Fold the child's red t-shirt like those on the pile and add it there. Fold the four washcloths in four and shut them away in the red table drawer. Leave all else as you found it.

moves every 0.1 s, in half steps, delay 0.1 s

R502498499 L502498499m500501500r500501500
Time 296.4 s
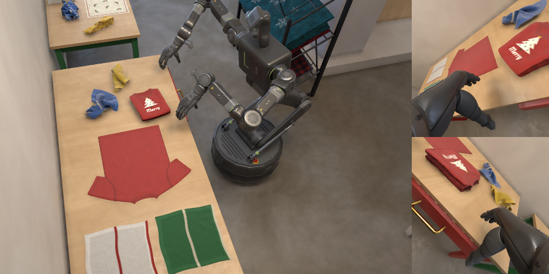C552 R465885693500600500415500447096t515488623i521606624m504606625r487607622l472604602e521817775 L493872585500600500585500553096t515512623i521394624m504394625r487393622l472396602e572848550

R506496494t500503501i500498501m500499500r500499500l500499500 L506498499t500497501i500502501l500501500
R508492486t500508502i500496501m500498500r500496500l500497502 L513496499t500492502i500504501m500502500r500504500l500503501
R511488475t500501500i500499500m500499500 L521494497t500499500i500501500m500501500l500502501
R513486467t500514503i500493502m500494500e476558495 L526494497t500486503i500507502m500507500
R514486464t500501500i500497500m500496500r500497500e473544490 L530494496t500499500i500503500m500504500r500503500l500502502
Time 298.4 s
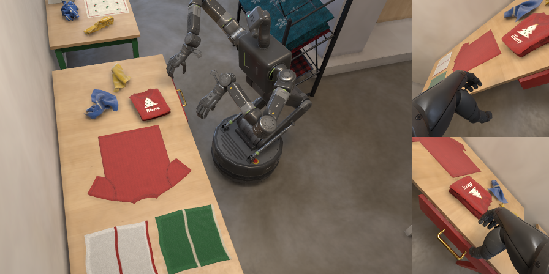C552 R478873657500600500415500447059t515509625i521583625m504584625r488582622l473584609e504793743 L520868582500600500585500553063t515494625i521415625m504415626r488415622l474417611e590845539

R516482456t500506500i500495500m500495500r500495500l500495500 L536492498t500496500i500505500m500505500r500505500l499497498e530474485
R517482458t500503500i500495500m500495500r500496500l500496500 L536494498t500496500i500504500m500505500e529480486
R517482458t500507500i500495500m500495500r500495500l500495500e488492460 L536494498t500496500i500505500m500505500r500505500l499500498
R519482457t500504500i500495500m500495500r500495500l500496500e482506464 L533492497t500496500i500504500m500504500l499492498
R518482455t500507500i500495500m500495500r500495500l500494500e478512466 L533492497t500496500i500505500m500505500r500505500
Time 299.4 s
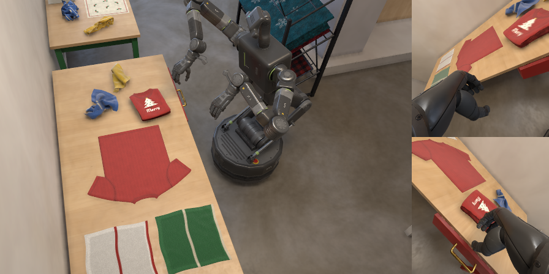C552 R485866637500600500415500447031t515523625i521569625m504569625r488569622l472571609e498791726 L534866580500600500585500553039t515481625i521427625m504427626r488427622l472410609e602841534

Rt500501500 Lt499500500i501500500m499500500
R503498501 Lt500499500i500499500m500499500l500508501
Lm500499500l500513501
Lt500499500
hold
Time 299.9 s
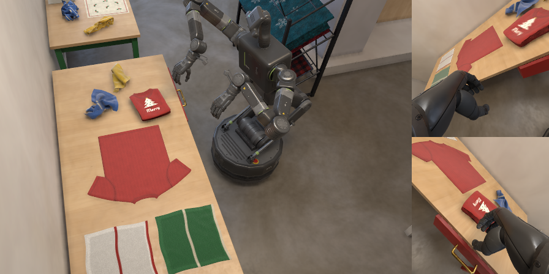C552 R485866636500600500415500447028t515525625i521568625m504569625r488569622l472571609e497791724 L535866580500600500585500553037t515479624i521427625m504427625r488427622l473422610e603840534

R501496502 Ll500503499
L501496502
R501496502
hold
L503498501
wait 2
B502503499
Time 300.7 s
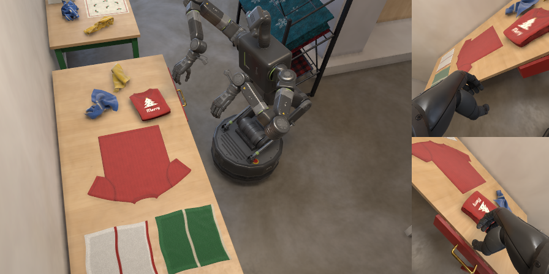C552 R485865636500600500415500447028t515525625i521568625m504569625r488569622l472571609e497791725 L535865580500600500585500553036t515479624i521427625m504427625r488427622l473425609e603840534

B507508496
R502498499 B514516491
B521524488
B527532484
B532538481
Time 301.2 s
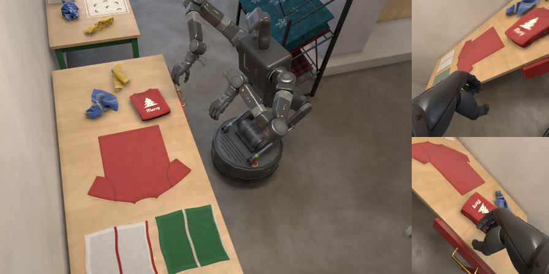C552 R483865630500600500414500449028t515525625i521568625m504569625r488569622l472571609e497791715 L531865573500600500586500551036t515479624i521427625m504427625r488427622l473425609e597840522

B537543478
B541547476
B543549475
B545551474
B546553473
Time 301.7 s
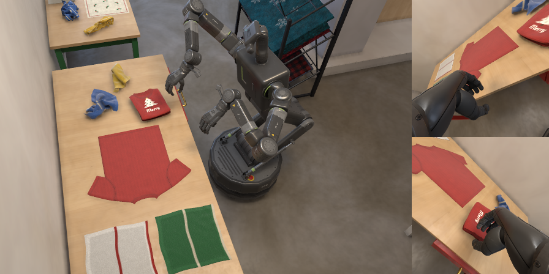C552 R475865609500600500410500457028t515525625i521568625m504569625r488569622l472571609e496791693 L518865548500600500590500543036t515479624i521427625m504427625r488427622l473425609e577840490

B545552473
B544551474
B542548475
B538544478
B534539481
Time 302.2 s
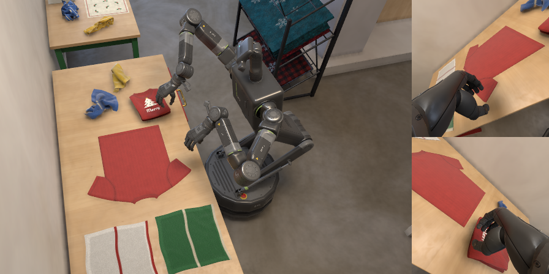C552 R464865588500600500406500465028t515525625i521568625m504569625r488569622l472571609e494791673 L502865524500600500594500535036t515479624i521427625m504427625r488427622l473425609e559840465

B529534483
B522526486
B516519490
B510511494
hold
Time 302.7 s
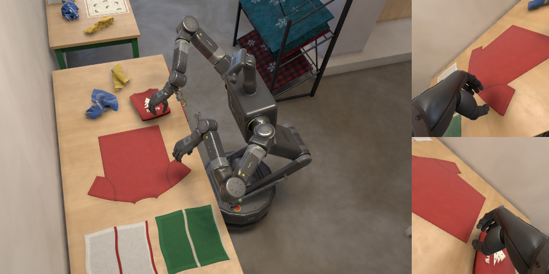C552 R456865575500600500404500470028t515525625i521568625m504569625r488569622l472571609e490791658 L490865508500600500596500530036t515479624i521427625m504427625r488427622l473425609e542840446

hold
hold
hold
hold
hold
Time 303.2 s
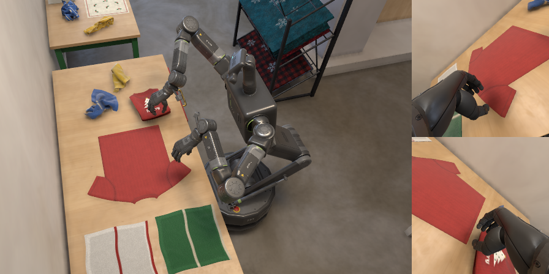C552 R456865575500600500404500471028t515525625i521568625m504569625r488569622l472571609e490791657 L489865508500600500596500529036t515479624i521427625m504427625r488427622l473425609e543840446

hold
hold
R497516499e486520499 L503516501
R491538496e471540498 L501536502
R484562493e463548489 L501562502
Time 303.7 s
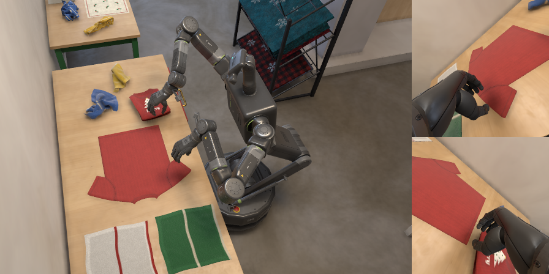C552 R456866575500600500404500471028t515525625i521568625m504569625r488569622l472571609e489792657 L489866508500600500596500529036t515479624i521427625m504427625r488427622l473425609e543841446

R480574493e467540482 L501574502
R483576494e469538479 L503578501
R485570495e472538479 L503570501
R490560494 L503558501
R494552497 L503552501
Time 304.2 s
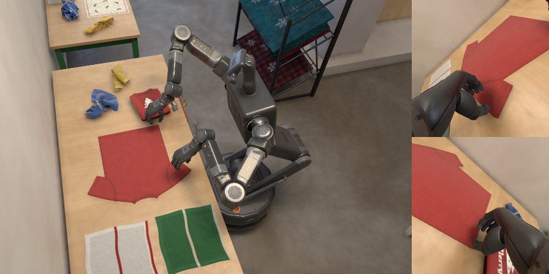C552 R451885573500600500404500471028t515525625i521568625m504569625r488569622l472571609e480804652 L489885508500600500596500529036t515479624i521427625m504427625r488427622l473425609e547851445

R497542499 L501542502
R500534500 L501534502
R501528502 L501528502
R501522502 L503522501500498500500
R501514502 L503514501
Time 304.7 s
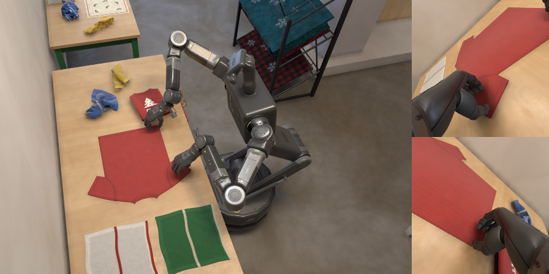C552 R450894573500600500404500471028t515525625i521568625m504569625r488569622l472571609e478808650 L489894508500600500596500529036t515479624i521427625m504427625r488427622l473425609e548855445

R503508501500498500500 L501508502
hold
hold
hold
R500500500 L503500501
R500504500 L503504501
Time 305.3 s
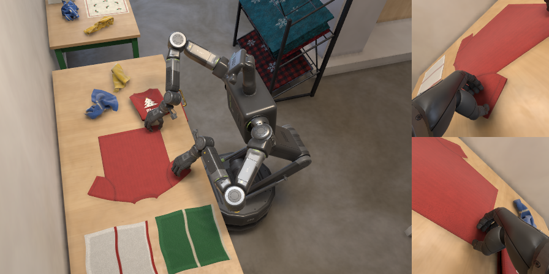C552 R450896573500600500405500470028t515525625i521568625m504569625r488569622l472571609e477809650 L489896508500600500595500530036t515479624i521427625m504427625r488427622l473425609e549857445

R503508501 L503508501
R503506501 L500506500
R503504501 L502504499
hold
Ri500501500
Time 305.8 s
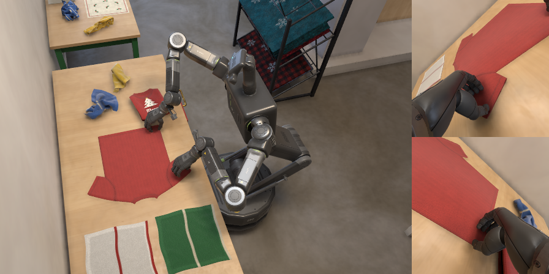C552 R450897573500600500405500470028t515525625i521568625m504569625r488569622l472571609e477810650 L489897508500600500595500530036t515479624i521428625m504428625r488427622l473425609e549857445

Li501500500
Lm500500501
Ri501501500
Rm499500500 Li500500501
Rt499501499
hold
Ri500501501m500500501 L503504501
hold
Rt501504500i500499500m500499500r500495500l500495500 Lt500498500i500501500m500501500r500502500l500502500
R501504502t502514497i500493498m500496499r500494500l500494500 L500504500t500494499i500505499m500502500r500508500l500508500
R500504500t503524493i499488497m501493498 Lt501486497i500509498m500504499
R500502500t503529488i499484495m501491497r500497500l500497500 L500504500t502476493i499514496m500507498l500506500
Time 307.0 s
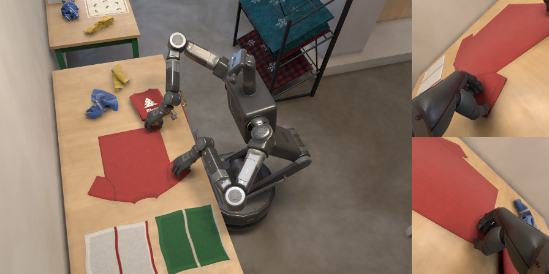C552 R449898573500600500405500470016t516534622i521564624m504566624r488564622l472566609e477810649 L489897508500600500595500530031t515476624i521430625m504430625r488432622l472429609e549857445

R500500500t502522490i499487496m500493498r500497500l500497500 L500502500t503468487i499518494m500509497r500503500l500503500
Rt501512495i500490497m500495499r500496500l500496500 Lt503474489i499516495m500509498r500503500l500503500
Rt501510496 L498498501t502484493i500512497m500507499r500504500l500504500
R498500501t501509497i500490497r500497500l500497500 L497498499t502487495r500504500l500504500
R497500499t500507497i500491497m500498500r500497500l500497500 L496500498t502489496m500504500r500505500l500505500
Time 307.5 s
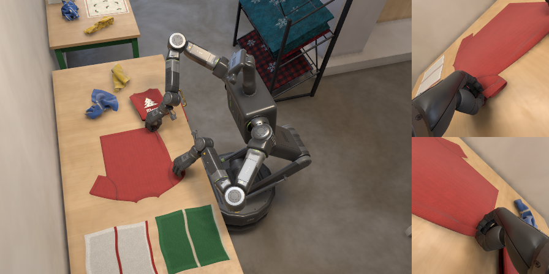C552 R449898573500600500405500470000t517546619i521560624m504558623r488559622l472562609e477810649 L488898508500600500595500530000t516452618i521441624m504441622r488438622l472436609e549857446

R497500499t500506498 L496500498t502493497i499512496r500505500l500505500
R497500499t500508497i500490497m500497500l500498500 Lt501495499i499511497r500504500l500504500
Rt501513494i499487496m500496499r500499500 L497500499t501496499m500502500r500503500l500503500
R497500499t502517492i499485495m500495499 L497500499t501493498i499512497m500502500
Rt503521489i499483494m500494498r500498500l501499500 L497500499t502488495i499514495m500504499r500502500l500502500
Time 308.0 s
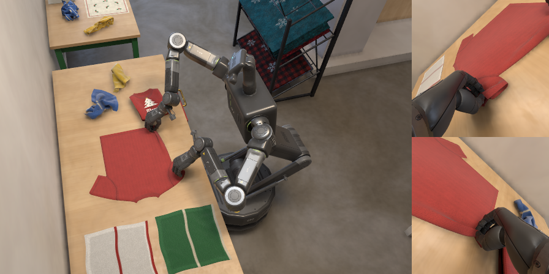C552 R448898572500600500405500470000t517546620i521559624m504556623r488556622l472558609e477810649 L487897508500600500595500530000t516453619i521442625m504443623r488444622l472442609e549857446

R498500501t503523488i499482493m500493498l501498500 L497500499t503484492i499517493m500505498
R498500501t503524487i499481492m500493497r500498500l500497500 L496502498t504479489i499520492m500507497r500502500l500502500
Ri499480492r500498500 Lt504478488i499520491
R497500499t504525486m501492497r500498500l500498500 L497500499t503477488i498521491m501506498
Ri501478491 Lt503477487m501506498r500502500l501501500
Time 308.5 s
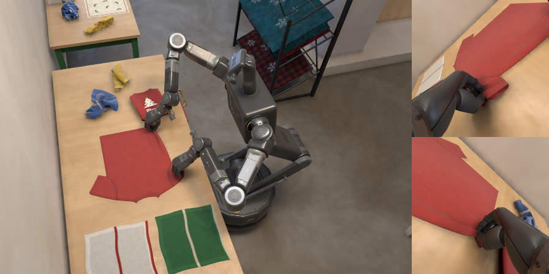C552 R448897572500600500405500470000t515546620i519559625m504555624r488554622l472556609e477810649 L486897507500600500595500530000t516453619i523442625m504446623r488446622l472445609e549857446

R498500501t505526486r500498500l500499500 L498500501i494521491m501507497l501502500
Rl500499500 Lt503477487m500508497r500502500
Rt504526485m500492496 Ll500502500
Rt504526485i500477491m500491496l500499500 Lm501508497r500501500
Li493520491m501508496r500501500l500501500
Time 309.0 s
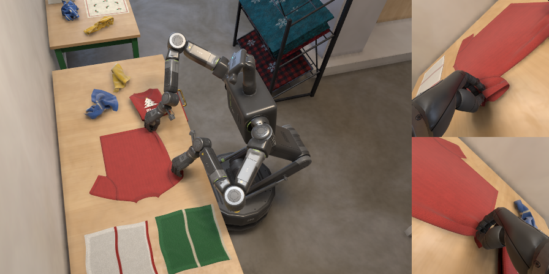C552 R447897572500600500405500470000t516547621i520559626m504554624r488551622l472554609e477810648 L486897507500600500595500530000t516451620i526445625m503446624r488449622l473447609e548857446

R501500502t504526485i498477490r500499500l500499500 L500498500t503476486l500501500
R500498500t503526485m501491496l500498500 L500494500i494521491m501509496r500501500
R500492500i494480491r500498500e500504504 L496488498i496522490
R499488498501500497500t503527484m501490495 L495480499501500497500i497523490r500501500l500501500
R497484499i495479490 L492474498i498524489m501510495e490480499
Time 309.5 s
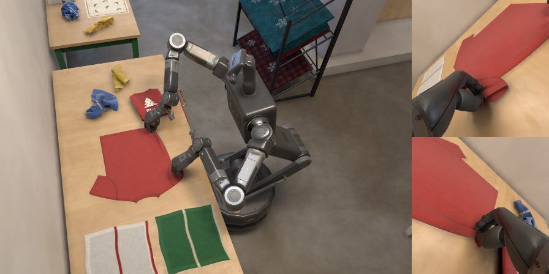C552 R447897572500600500405500470000t516548621i524556626m504554625r488550622l472552609e477810649 L485897507500600500595500530000t513451620i521443626m504445625r488450622l472448609e548857446

R497482499501500497500i498478490 L492472498501500497500r500501500
R497482499501500497500 L494472497501500497500t506475486
R497482499501500497500 L494472497
R497484499501500497500 L492474498501500497500m500511495
R497484499501500497500 L492474498501500497500t506475485r500501500l500501500
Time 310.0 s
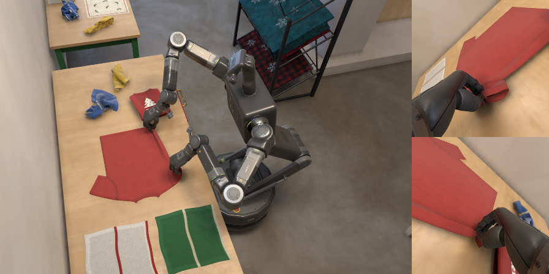C552 R446893571503600501405503470000t515549620i521557626m504554625r488549622l472551609e478807649 L483890506503600501595497530000t514451620i522443626m504445625r488451622l472449609e545852446

R497486499 L493476500501500497500
R498488501501500497500 L496480500i497525489
R500492500 L497486499
hold
Lm502512494
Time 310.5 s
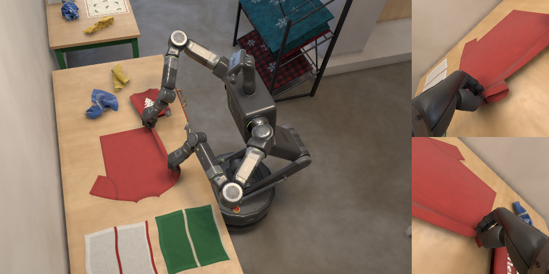C552 R445891571505600501405505470000t515549620i521557626m504554625r488549622l472551609e478806649 L482886506505600501595495530000t513451620i522443627m503445625r488452622l472450609e544850446

Li497525488r500501500
hold
R501496502
R498496501501500497500 L495492499501500497500
R495492499502500496500 L486482496501500495500
R489490497502500492500 L477470493504500491500
R486488496503500489500 L469464490503500489500
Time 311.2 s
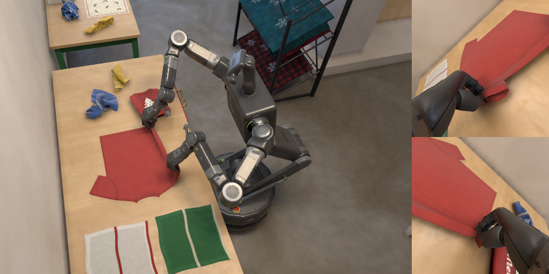C552 R445890571507600502405507470000t515549620i521557626m504554625r488549622l472551609e478805648 L480884505507600502595493530000t513451620i522443627m503445625r488453622l472450609e542849447

R484490496505500488500 L463464489503500489500
R484490496505500488500 L462470490505500488500
R483492494505500488500 L460476486505500488500
R483494494505500488500e490516492 L458480487505500488500
R483494494504500486500e487528494 L454482485503500489500
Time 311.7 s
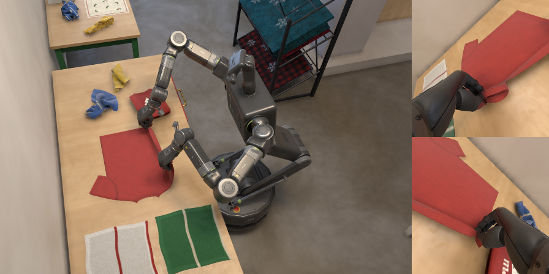C552 R440888570517598506406518471000t515549620i521557626m504555625r488549622l472551609e477805644 L471877502518598506594482529000t513451620i522443627m503445625r488453622l472450609e536845450

R482496497504500486500e485536495 L452484486503500489500e470482520
R481496495504500486500e484542493 L452488486503500489500
R483496494504500486500e483546491 L451488484503500489500
R485498495504500486500e483552491 L454496485505500488500
R487498498503500489500e485550490 L454498485503500489500t506474485
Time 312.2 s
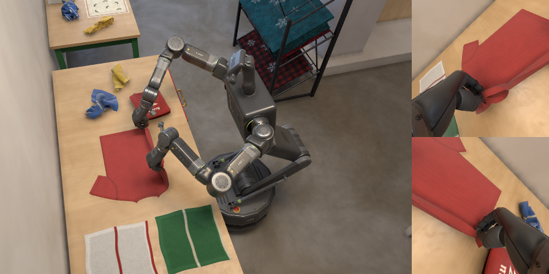C552 R436887568529595509409531471000t515549620i521557626m504555625r488549622l472551609e473815643 L459874499528596509591471529000t513451620i522443627m503445625r488453622l472450609e528841456

R493500500502500492500e490540494 L454508485503500489500
L457512486503500489500
L474510492
hold
hold
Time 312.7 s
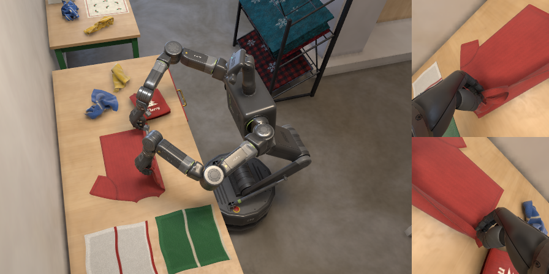C552 R435888568534594510411535472000t515549620i521557626m504555625r488549622l472551609e472820643 L450876496536593511588462528000t513450620i522443627m503445626r488453622l472450609e523840462

L503498501
R501498502
hold
hold
hold
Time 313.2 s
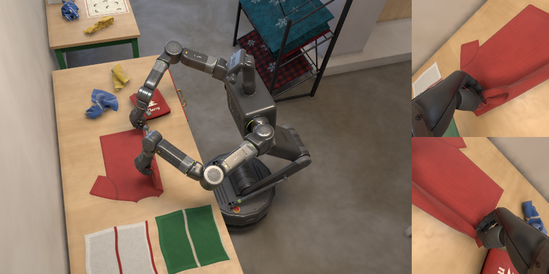C552 R435887568534594510411535472000t515549620i521557626m504555625r488549622l472551609e472820643 L450876496535593511589463528000t513450620i522443627m503445626r488453622l472450609e523841462

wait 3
R503498501
R505498501 L505498501 B502500500
R509498504 L508498502 B504500500
R512498505 L511498503 B505500500
R515498505 L515498505 B507500500
